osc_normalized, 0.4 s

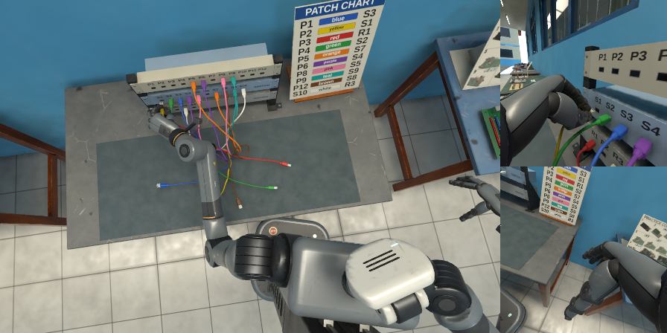R 309 -420 224, -7 29 -95, 98 18 -2, 96, tips 17 -13 122, 29 106 123, 6 107 125, -18 107 121. L 509 605 205, 73 28 -62, 1 -91 -41, 2, tips 19 -37 124, 24 -52 124, 6 -58 124, -14 -43 57. Base. Camera 127 240 1196, 21 3 -98, 12 -99 0

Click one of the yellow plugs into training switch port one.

[0.000, 0.000, 0.000, 0.000, 0.000, 0.000, -1.00, 0.000, 0.000, 0.000, 0.000, 0.000, 0.000, 0.000, 0.000, 0.000, 0.000, 0.000, 0.000, 0.016, 0.006, -0.003, 0.074, -0.068, -0.070, 1.00, -0.001, -0.004, -0.002, 0.001, 0.008, -0.002, 0.000, 0.000, 0.000, 0.000, 0.000, 0.000, 0.000, 0.000, 0.000]
